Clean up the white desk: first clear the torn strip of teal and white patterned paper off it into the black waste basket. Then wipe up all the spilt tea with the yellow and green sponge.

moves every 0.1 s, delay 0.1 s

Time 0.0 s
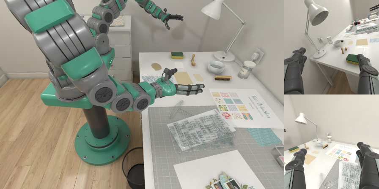C543 R547593376585507552552497415126t500425646i512574647m488574647e462532329 L571607587561514422424537447126t500575645i512426647m488426647e490556613

hold
R500501503499499502500t500506500i500494500m500494500
R501503507497498504500t500512500i500489500m500489500
R501504513495496508500t500511500i500489500m500489500
R502506519493494511500t500510499i500490499m500490499
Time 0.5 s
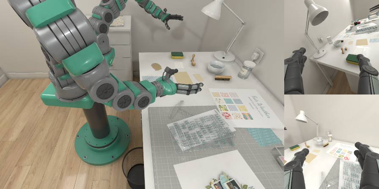C543 R547594378584512553554497416115t500434646i512565647m488565647e462530330 L571607587561514422424537447126t500575645i512426647m488426647e490556613

R502508523491493513500t500507500i500489500m500489500
R502508526490493514500t500506500i500489500m500489500
R502510530489493515500t500505500i500488500m500488500
R502511533489493514500t500506500i500489500m500489500e521473550
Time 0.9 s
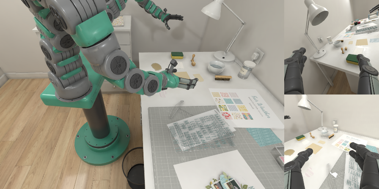C543 R548598388574534559563498422093t500442646i512553647m488553647e467519342 L571607587561514422424537447126t500575645i512426647m488426647e490556613

R501514538489492514500t500507500i500489500m500489500
R500517544489492515500t500508500i500488500m500488500
R499519547489492514500t500509500i500488500m500488500
R498520549489492513500t500509500i500489500m500489500
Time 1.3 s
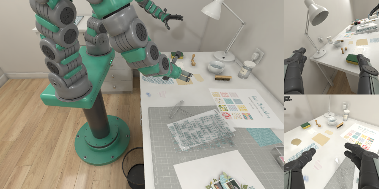C543 R548605405557557559572500430071t500451646i512539647m488539647e477510364 L571607587561514422424537447126t500575645i512426647m488426647e490556613

R497522550490492512500t500509500i500495500m500495500e524496567
R496524550489492512500t500509500i500496500m500496500
R494526548488492511500t500511500
R492528546487493511500t500504499i500495499m500495499
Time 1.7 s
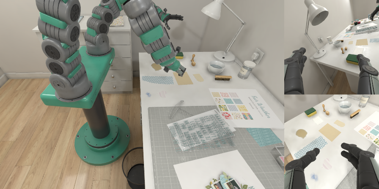C543 R546617428536576553580504440051t500463646i512531647m488531647e488509399 L571607587562514422424537447126t500575645i512426647m488426647e490556613

R490530542486494511500t500514497i500487497m500487497
R489531539485494510500t500502500i500499500m500499500
R489530535484495509500t500501501i500503501m500503501e497523576
R487530530484495509500t500497501e492527572
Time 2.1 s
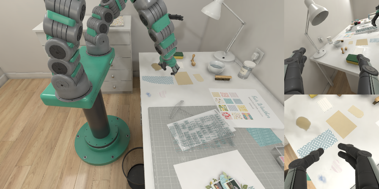C543 R542628443522589540584504446037t500471645i512525646m488525646e491514421 L571607587561514422424537447126t500575645i512426647m488426647e490556613

R486529527483495508500
R485529526483495508500
R485529522484496507500i500501500m500501500
R485527521485496507500e490529539
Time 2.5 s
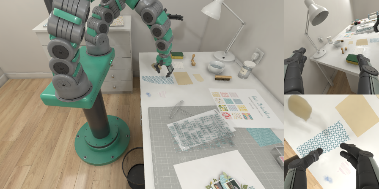C543 R535641454508598517587501451044t500468645i512530647m488530647e486526450 L571607587561514422424537447126t500575645i512426647m488426647e490556613

R486522516487497505500e495520527
R491516512490497503500e500511518
R495509506495498502500e502505509
R497504502e502502502
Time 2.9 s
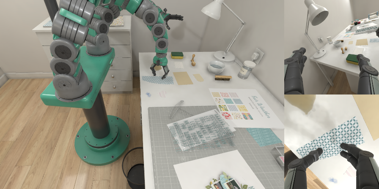C543 R530649460501600500590499456045t500468645i512530647m488530647e483536463 L571607587561514422424537447126t500575645i512426647m488426647e490556613

Re501500500
R500500500500500500500
hold
hold
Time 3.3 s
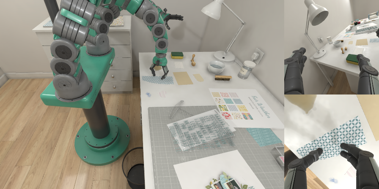C543 R530650460501600500590499456045t500468645i512530647m488530647e484536463 L571607587561514422424537447126t500575645i512426647m488426647e490556613

R500501500
R500504500
R500505500
R500506500
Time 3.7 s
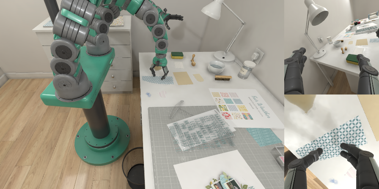C543 R530651460501600500590499456045t500468645i512530647m488530647e484537464 L571607587561514422424537447126t500575645i512426647m488426647e490556613

R500505500
R500505500
R500505500
R500506500
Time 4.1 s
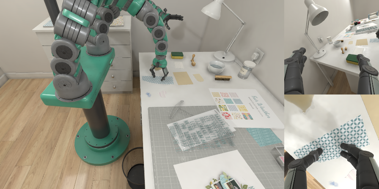C543 R530653460501600500590499456045t500468645i512530647m488530647e485538464 L571607587561514422424537447126t500575645i512426647m488426647e490556613

R500506500
R500506500
R500505500
R500500500
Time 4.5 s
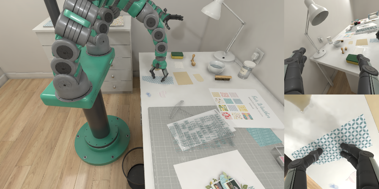C543 R530655460501600500590499456045t500468645i512530647m488530647e486539464 L571607587561514422424537447126t500575645i512426647m488426647e490556613

hold
hold
hold
hold
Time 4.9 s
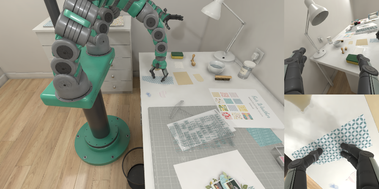C543 R530655460501600500590499456045t500468645i512531647m488531647e486539464 L571607587561514422424537447126t500575645i512426647m488426647e490556613

hold
R500503499
R500506500t500502500i500497500m500497500
R500506500t500505500i500495500m500495500
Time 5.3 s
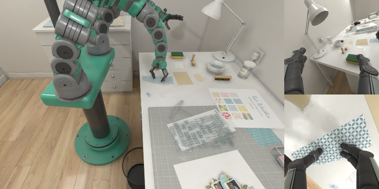C543 R530655460501600500590499456045t500468645i512530647m488530646e486539464 L571607587561514422424537447126t500575645i512426647m488426647e490556613

hold
hold
Ri500495500m500495500
Rt500505500i500495500m500495500
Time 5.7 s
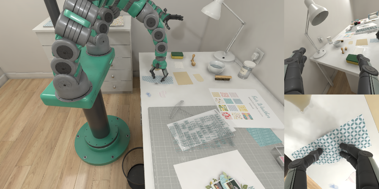C543 R530655460501600500590499456042t500468646i512528647m488528647e486539464 L571607587561514422424537447126t500575645i512426647m488426647e490556613

Ri500495500
Rt500501500i500495500m500495500
Ri500495500m500495500
Ri500495500m500495500
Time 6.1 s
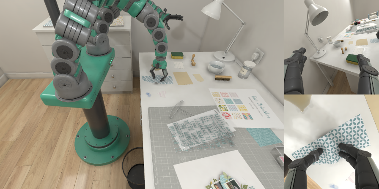C543 R530655460501600500590500456040t500468646i512525647m488525647e486539464 L571607587561514422424537447126t500575645i512426647m488426647e490556613

Rt500501500i500495500m500495500
Rt500501500i500495500m500495500
Ri500495500m500495500
Ri500495500m500495500
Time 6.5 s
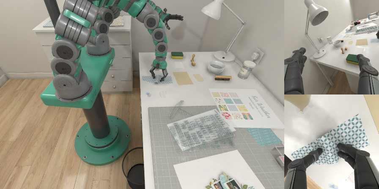C543 R530655460501600500590499456037t500468646i512522647m488523647e486539464 L571607587561514422424537447126t500575645i512426647m488426647e490556613

R499506500i500495500m500495500
Ri500495500m500495500
Ri500495500m500495500
Ri500495500m500495500
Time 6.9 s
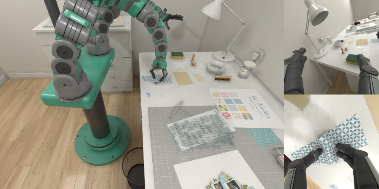C543 R530655460501600500590499456034t500468646i512519647m488520647e486539464 L571607587561514422424537447126t500575645i512426647m488426647e490556613

Ri500495500m500495500
Ri500495500m500495500
Ri500495500m500495500
Ri500495500m500495500
